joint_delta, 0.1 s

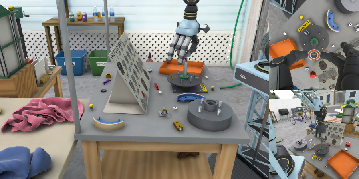R joints 39 -1 2 135 0 46 -60, 376 -243 184, 0 0 -100, 92 38 0, 35, tips 0 -31 158, 30 94 176, 0 27 160, -30 95 176. Torso joints 450. Base. Camera 1054 708 555, -35 -83 -44, -92 39 -1

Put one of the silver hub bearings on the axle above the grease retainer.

R499506500504500490502485t500506498i500501500m500491497r500500500
